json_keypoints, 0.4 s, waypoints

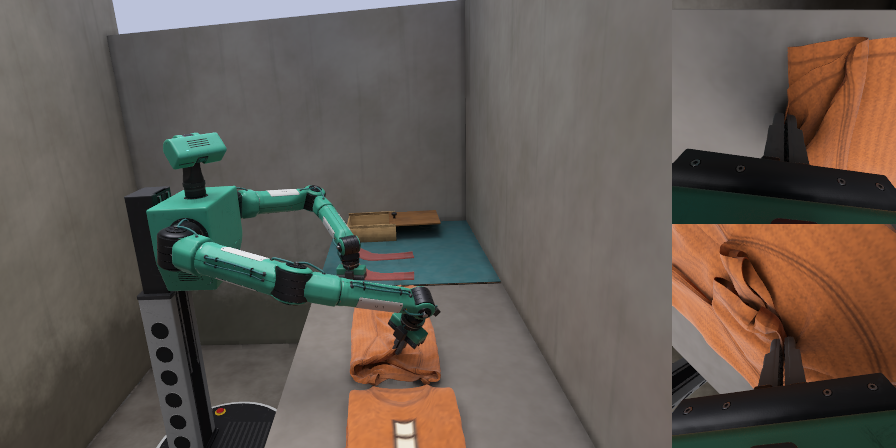R 716 -228 37, -35 30 -89, 68 -57 -46, 4. L 550 211 23, 1 1 -100, 98 -17 1, 2. Base. Camera 722 -1559 840, -12 95 -28, 99 10 -8
{"right": {"points": [757.7, -263.9, 143.6, 707.6, -221.0, 42.7, 723.7, -234.6, 31.7]}, "left": {"points": [548.8, 210.2, 142.6, 560.8, 209.3, 22.7, 539.2, 213.1, 22.5]}, "base": [0.0, 0.0, 0.000]}

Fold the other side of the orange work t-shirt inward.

{"right": {"points": [757.2, -263.9, 144.4, 708.0, -221.6, 42.9, 722.5, -234.0, 33.0]}, "left": {"points": [552.3, 242.7, 158.9, 563.8, 241.9, 39.0, 542.9, 245.6, 38.9]}}
